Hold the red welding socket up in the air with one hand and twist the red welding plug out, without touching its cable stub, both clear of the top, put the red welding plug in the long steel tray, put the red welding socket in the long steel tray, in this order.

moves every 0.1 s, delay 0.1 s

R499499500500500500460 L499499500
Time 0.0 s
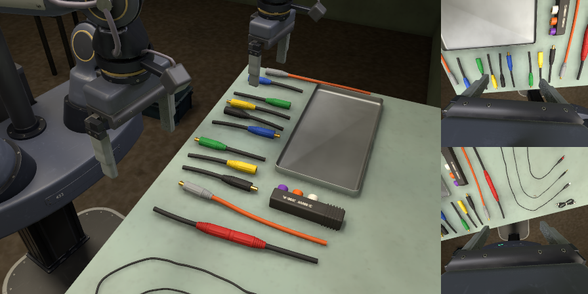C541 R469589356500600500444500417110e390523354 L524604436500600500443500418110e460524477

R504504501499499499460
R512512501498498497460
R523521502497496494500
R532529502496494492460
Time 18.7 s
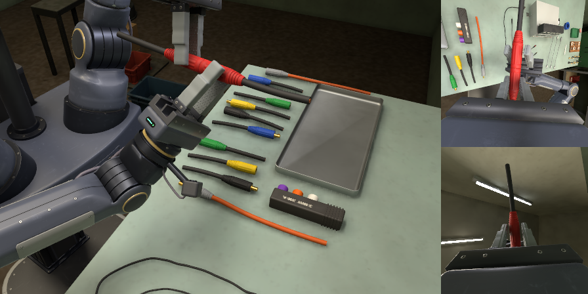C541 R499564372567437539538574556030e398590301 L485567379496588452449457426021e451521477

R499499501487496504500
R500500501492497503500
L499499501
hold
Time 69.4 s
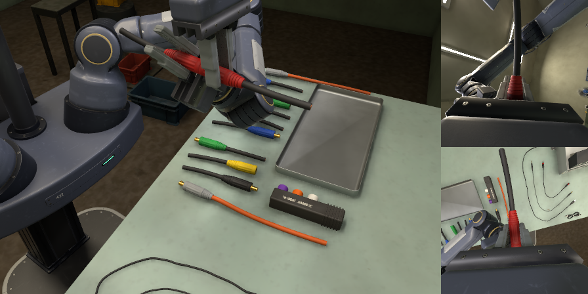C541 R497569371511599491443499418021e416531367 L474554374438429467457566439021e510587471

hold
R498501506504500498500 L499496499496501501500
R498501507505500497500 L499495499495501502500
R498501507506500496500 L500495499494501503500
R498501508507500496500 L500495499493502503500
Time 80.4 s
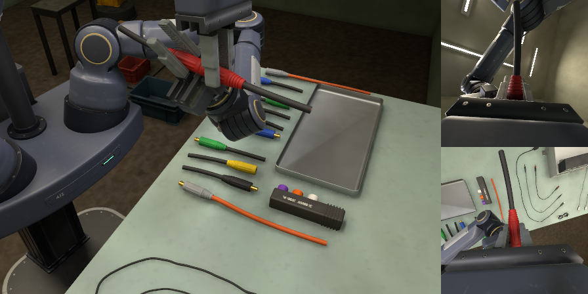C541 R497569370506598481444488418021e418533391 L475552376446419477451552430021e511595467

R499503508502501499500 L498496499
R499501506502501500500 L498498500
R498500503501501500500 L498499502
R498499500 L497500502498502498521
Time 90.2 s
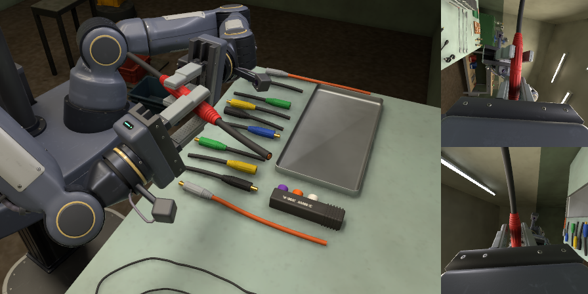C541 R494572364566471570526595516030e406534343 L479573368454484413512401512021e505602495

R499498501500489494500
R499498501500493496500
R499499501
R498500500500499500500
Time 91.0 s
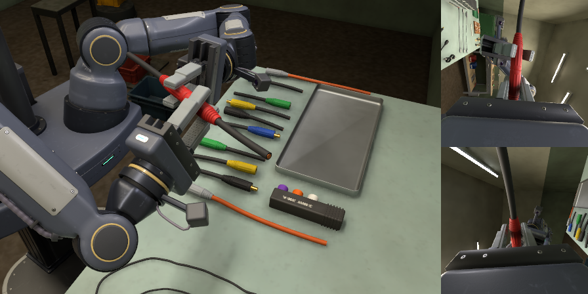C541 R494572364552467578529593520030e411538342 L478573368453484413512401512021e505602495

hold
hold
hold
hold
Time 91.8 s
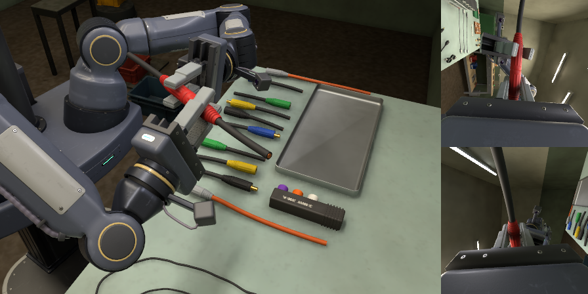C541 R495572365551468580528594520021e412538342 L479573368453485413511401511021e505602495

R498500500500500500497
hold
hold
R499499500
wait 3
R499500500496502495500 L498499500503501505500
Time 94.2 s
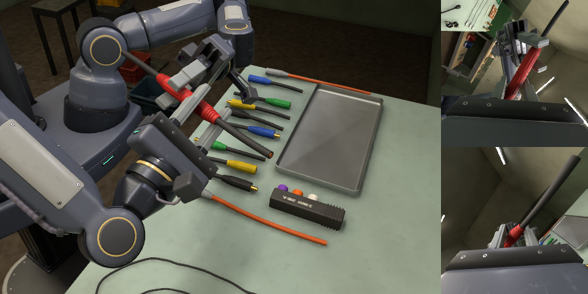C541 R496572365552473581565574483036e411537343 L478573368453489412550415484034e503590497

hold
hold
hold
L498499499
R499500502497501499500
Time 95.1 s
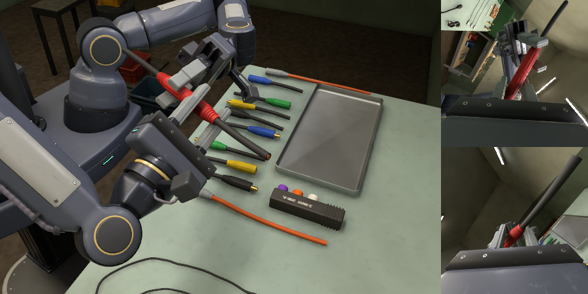C541 R496572365553473580564574482036e411537344 L477573369452491413550415482033e503589497

R499501502497501495500 L500498499501500505500
R498501501497501493500 L500498499501500506500
R498500501497501493500 L500498499502500506500
R498500501496501493500 L500498499502499507500
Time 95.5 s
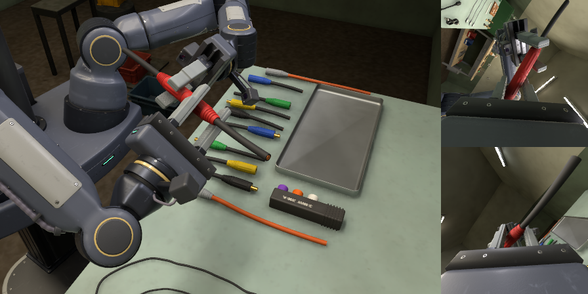C541 R496572365553471579566573483036e412537343 L478573369451488413552416483033e504591497

R498500501495501492500 L500498500502499507500
R498500501495501492500 L500498500503500507500
R497500500496501491500 L500498500503500508500
R497501500495501491500 L500498500503500508500
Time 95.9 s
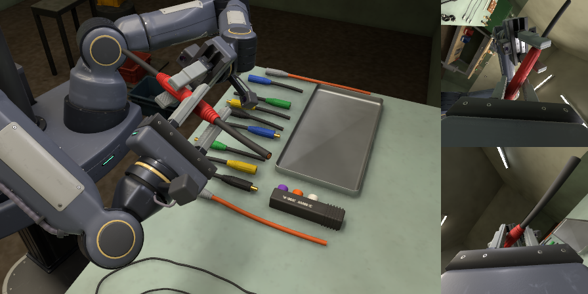C541 R496572365553468578568572484036e412538343 L478573369451485414554417484033e504594496

R497501500495501491500 L501498500503499508500
R497500500495501491500 L500498500503499509500
R497500499495501490500 L500498500503499509500
R497500499495501490500 L501498500503500509500
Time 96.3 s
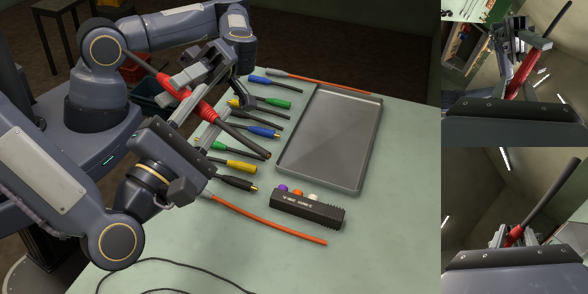C541 R496572365553465577570570484036e413539342 L478573369452481415557420485034e504597496

R497500499494502490500 L501498500504500509500e500503500
R497500499494502490500 L500498501504500509500
R497500499495501490500 L500498501504499509500
R497500499495501490500 L500499501503499509500
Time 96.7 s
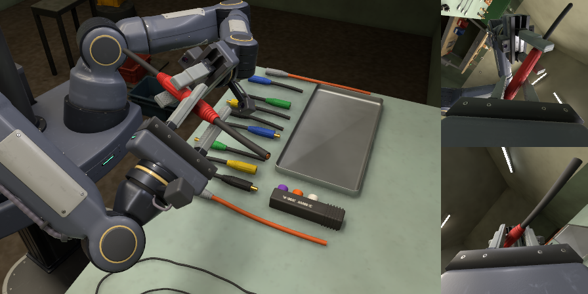C541 R496571365552462577573566483038e413539342 L478572369451479415561422485035e505600495

R497500499495501491500 L501499501503499508500
R497500499496501491500 L501498501503500508500
R496499499496501491500 L501498501503499508500
R496499498496501491500 L501499500503499507500
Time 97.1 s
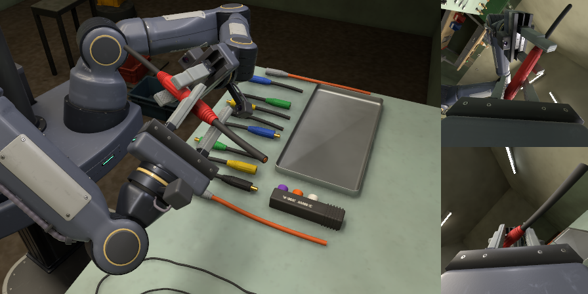C541 R496571364551459576576563483040e414540341 L478572369452475416565425485035e505603495

L501499500503499506500
R497500499
hold
hold
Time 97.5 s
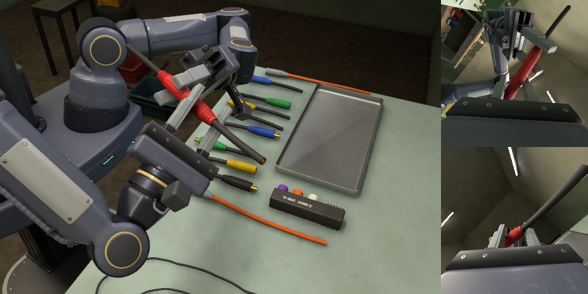C541 R495571364551457575577561483040e414541341 L478572369452474416566427485035e505604495

R498500500495499497500 L500500500504498502500
R498501501496498499500 L499500499503498499500
R498500501496499499500 L499500500503498499500
L499500500
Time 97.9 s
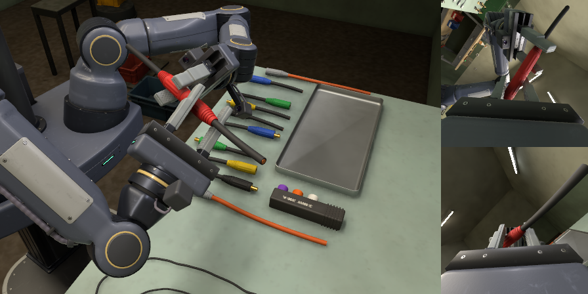C541 R495571364550459576576563483040e414540341 L478572369453476415565425486035e505602495

hold
hold
R498500501498500497507 L499500499502500502507
R498500501498500498500 L498500499501500501500
R499499501501497503500 L498499499499498497500
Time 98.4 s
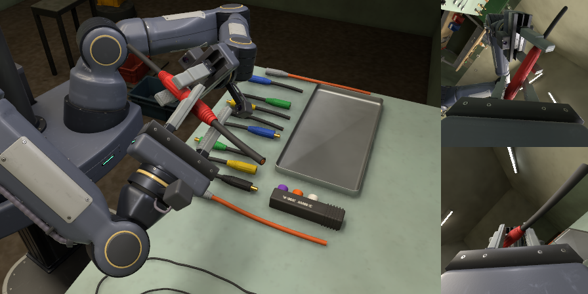C541 R495572364550459576576563483039e414540341 L478572369453476415564425486035e505603495

R499499501504495507500 L498499499497497492500
R499499501506494510500 L497499500495496489500
R500499501507494512507 L497500500494496488507
R500499500508493513507 L498500500493497487507
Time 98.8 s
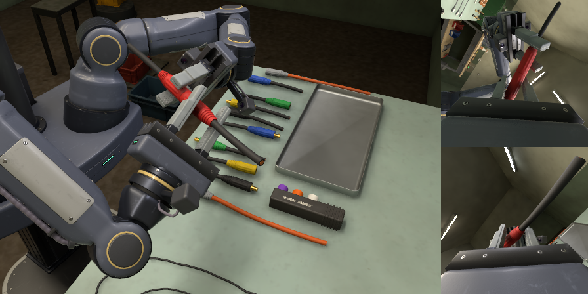C541 R495572364549460578569572493037e414541341 L478572369454476414556417493032e505604496

R499499500508493512500 L498499500493497487500
R499499500508494512500 L498499499494496488500
R499499501507494512500 L498499500494496488500
R499499501508493512500e502501502 L498500500494497488497
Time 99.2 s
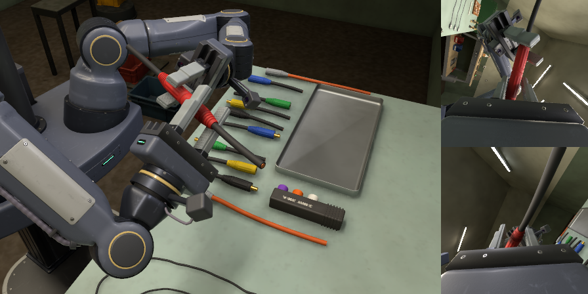C541 R496572364549461578555583508037e414541340 L478573369454477414539408504029e505606495

R499499500506495508500 L499500500495498491500
R499499500503498504497 L499499500498499496497
hold
R498499500500500500497 L498499500500500500497
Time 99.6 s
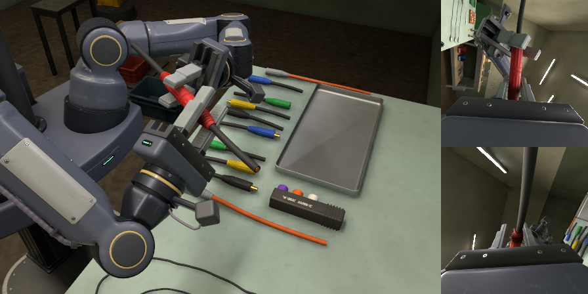C541 R496572364549460578545588516031e414541341 L478573369454477414530405510023e505607495

hold
R499499500500500500497 L499499500500500500497
hold
R498499500500500500497
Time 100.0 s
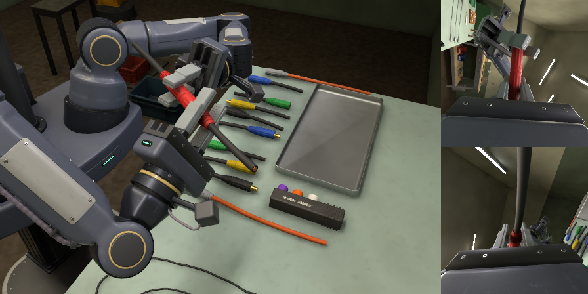C541 R496572364549461578545588516025e414541341 L477572369454477414529405510021e505607494

hold
R498499500500500500510 L499500500500500500490
hold
hold
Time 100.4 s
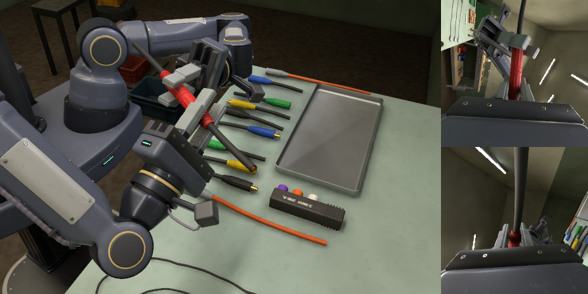C541 R496572364549461578545588516023e414541340 L477572369454477414529405510021e505608494

hold
R499499501
hold
R499499500500501500500
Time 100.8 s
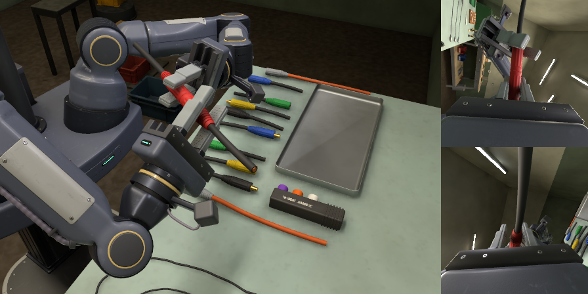C541 R496571364549461578545588516033e414541341 L478573369454477414530405510021e505607494

R498500500501503503500
R498501500503506506500
R498501500504508509500
R497501499504510511500
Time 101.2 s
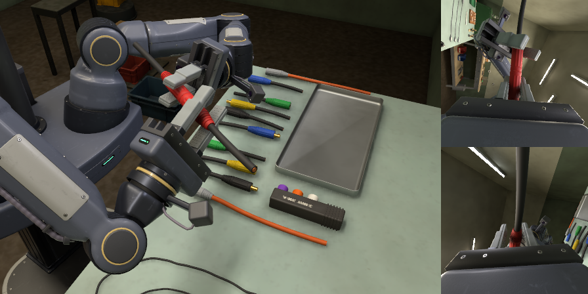C541 R496572364556462574541590516033e411538342 L478573369454477414529405510021e505607494

R497501499505511512500
R497502500505511512500
R497503500505511512500
R497503499505511511500
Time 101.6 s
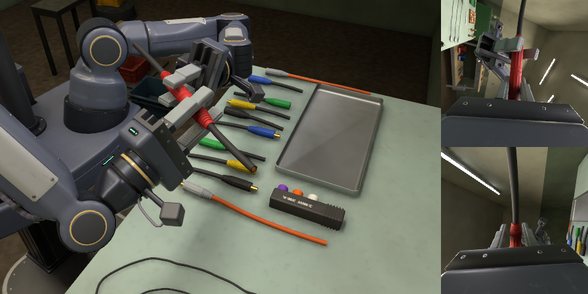C541 R495573364573468561527595517033e402532345 L477573369454477414529405510021e505607494

R497502499504508509500
R497501499502506507500
R498500500501503504500
hold
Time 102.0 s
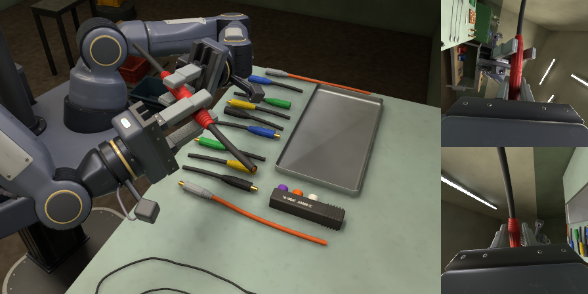C541 R494574364582475551517597519033e397528347 L478573369454477414529405510021e505607494

hold
R498499501 L499499500500500500506
R498499501500500500497
R498499501
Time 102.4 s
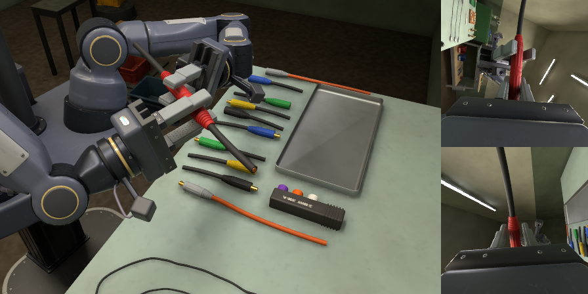C541 R494574364583476551516597520033e397528347 L478573369454477414530405510021e505607494

L498499500500500499500
hold
R498499500500500499497
hold
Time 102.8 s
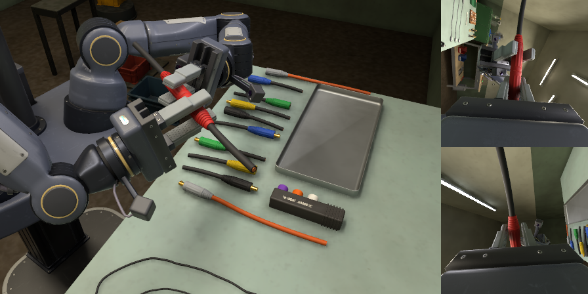C541 R494574364583475551517597520027e397528347 L477573369454477414529405510021e505607494

R499500500500500500497
hold
R499499500500500500497
hold
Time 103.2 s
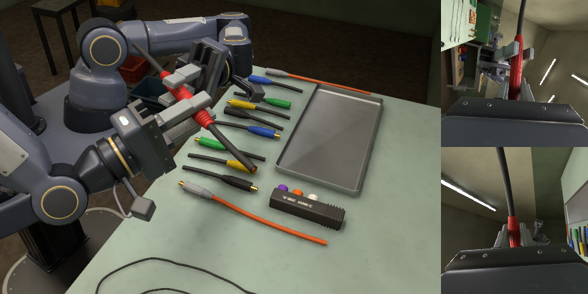C541 R494574364583475551517597520021e397528347 L477573369454477414529405510021e505607494

R499499500500500500497
hold
R498499500500500500497
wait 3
R499500501496501498500 L499500500503501505500
R500500501493502497500 L499500500507503510500
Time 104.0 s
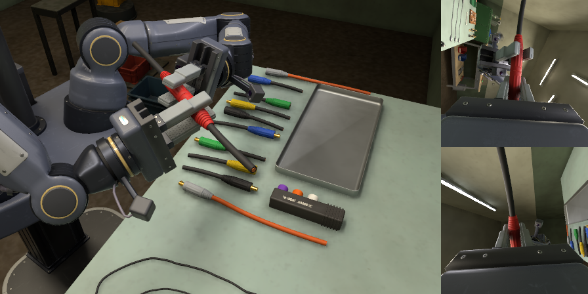C541 R494574364583476551517597518022e397528347 L477573369454477414531405508021e505607494

R500499501491502496500 L498500500509504513506
R500498501490502495500 L497500499510504514506
R500498501489502495506 L496500499510504515506
R500498502489502495506 L496501499511504515506
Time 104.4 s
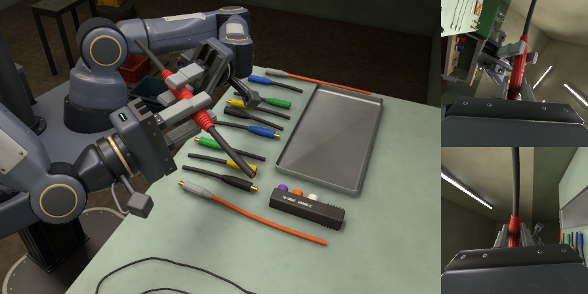C541 R494575364583478551522597506025e396528348 L478572369454478414548412497025e505603495

R500498502489502495506 L496501499511505515506
R501498502489503494506 L495501499512505515506
R501497501488503494506 L495501499512504515506
R501497502488502495506 L494501499512504515506
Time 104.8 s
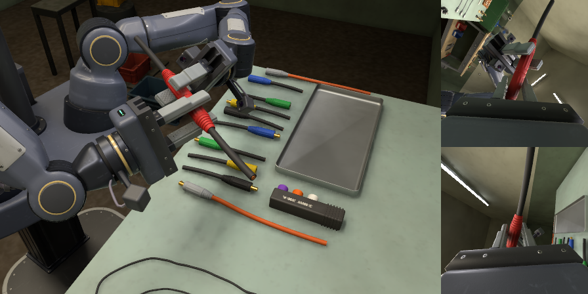C541 R494575364584481551526596493029e396527348 L478572368454480414563424484031e504598496

R502497502488502494506 L494501499512505515506
R502498502489502494506 L495502498512505514506
R502498503492502496506 L495502498509503510506
R501497503495501497506 L495501498506502506506
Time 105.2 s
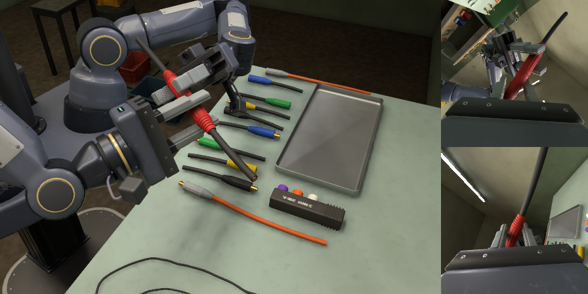C541 R494575364584483551530594483033e395527349 L478572368454481413573436475037e504593497

R501496503496500497506 L494501499504502503506
L495502498503502502506
R501497503498500498506 L495502499
R500497503499500499500 L495501499503501501500
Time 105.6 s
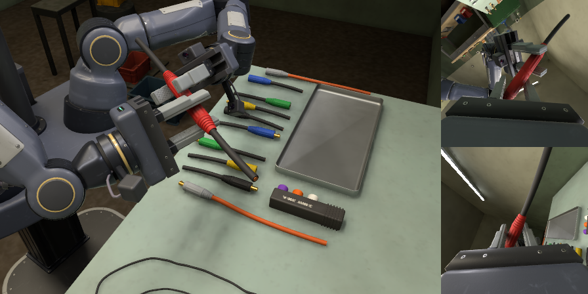C541 R495575364584483552531593481033e395527349 L477572368454481413574438474038e504593497

R499497503502499501500 L497501499499500496500
R498498502506499504500 L500501498495498490500
R499499502509498506500e501499503 L501500497494497488500
R498499503510498505506 L501500498494497488506
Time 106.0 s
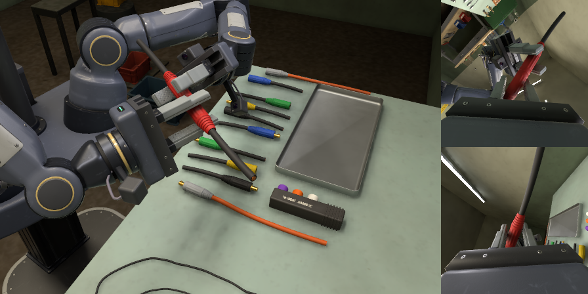C541 R494575364584483551526596489030e395526349 L478573368454482413567428479034e504594496

R498499504509498505500 L501500498493498488506
R498499502509498505506 L501500499493498488500
R498499501506498503506 L500500499496498493506
R498499500502499501506
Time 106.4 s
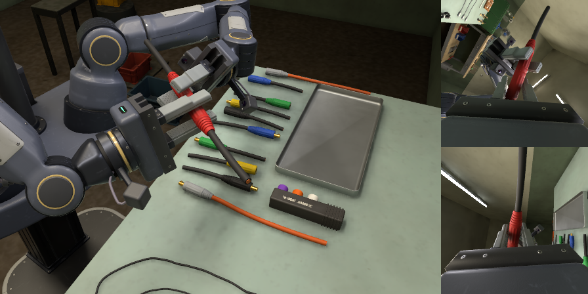C541 R494575365584482552520598501025e395527349 L479573368454481413556418488028e505597495

L499499500500500500506
hold
hold
R499499500500500500505 L499499500500500500505
L499499500500500499500
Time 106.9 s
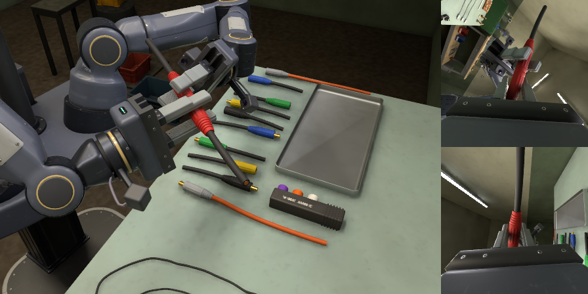C541 R494575365584483552519598502025e395526349 L479573368454481413555417488028e505598495

R498499501502500501500 L499500500498500496500
R498499501504501502500 L499500499496500493500
R498499502505501503500 L499500499494500492505
R498499502505501503505 L499500499494501491505
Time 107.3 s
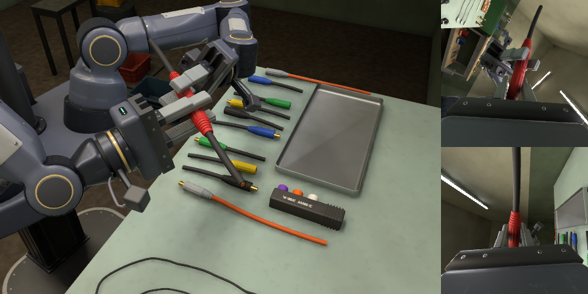C541 R494575365585483550516598506024e394526349 L479573368452481414549413492026e505600494

R498499502505501503500 L499500499494501491505
R499499502505501503505 L498500498495500491505
R499499503505501503500 L498500498495500491505
R499498503505501503505 L498500499495501491505
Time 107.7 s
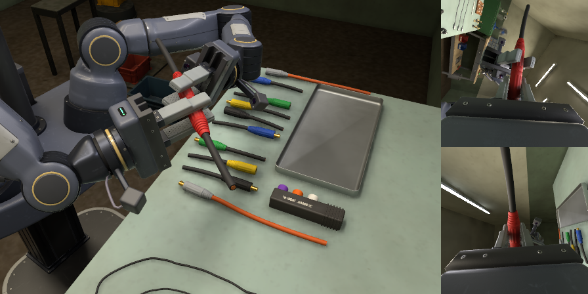C541 R494575365587483547512598514022e393526350 L479573368450479416537407500022e506603493

R499498503 L498500499496501494505
hold
R498499503502499500500
hold
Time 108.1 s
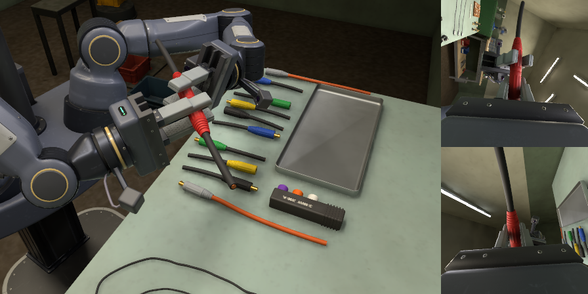C541 R494575365587484546510598516021e393525350 L479573368448480417532405503021e506603492

hold
R499499503501500500515 L499499499499500499490
hold
hold
